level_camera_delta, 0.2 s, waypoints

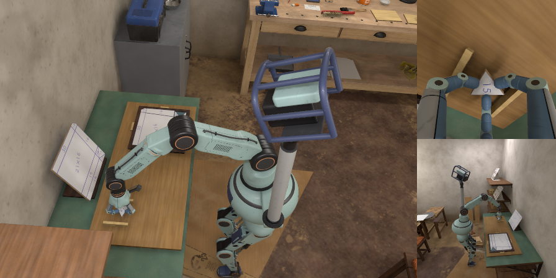R -306 1401 761, -1 100 0, 2 0 -100, 29, tips 0 -22 133, 20 11 132, -20 11 133. Base. Camera 1443, 4 76 65, 100 -6 0

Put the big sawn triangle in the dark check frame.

R515488542500517499485t500505497i492495495m509496495 B500500500
